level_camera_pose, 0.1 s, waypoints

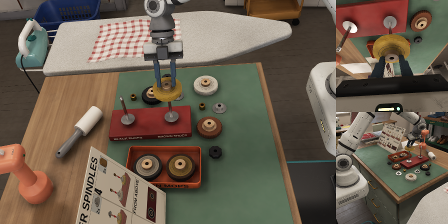R -78 688 700, -1 87 -50, 100 0 -3, 33. Base. Camera 903, -8 76 65, 99 10 0
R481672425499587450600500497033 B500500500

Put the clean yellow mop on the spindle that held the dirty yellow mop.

R481687425498587451600500497000 B499500500
